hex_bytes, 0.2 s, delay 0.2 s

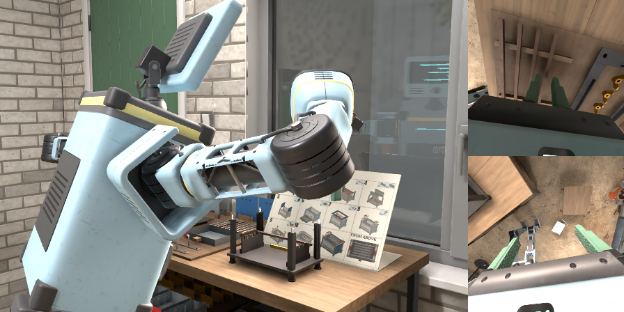R 171 177 957, 1 100 0, 46 0 -89, 110. L -366 429 1777, 0 100 -1, 68 0 73, 22. Base. Camera 482, 0 11 99, 100 0 0

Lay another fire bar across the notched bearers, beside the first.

8008008008008008000008057FC835800800800CCA800800800
